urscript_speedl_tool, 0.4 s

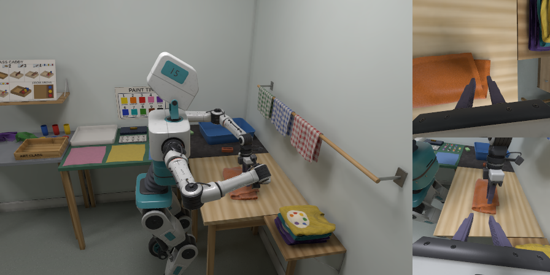R 229 818 1163, -6 71 70, 100 0 8, 46. L 254 937 1343, 8 98 -18, 23 -19 -95, 34. Base. Camera 1024, 1 44 90, 100 -2 0

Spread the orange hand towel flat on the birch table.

speedl(in_tool([0.000, 0.000, 0.000, 0.00, 0.00, 0.00]), a=5) # right
rq_move(163) # right
speedl(in_tool([0.016, -0.058, -0.072, 0.04, -0.06, -0.42]), a=5) # left
rq_move(182) # left
set_base([0.000, 0.000, 0.000])
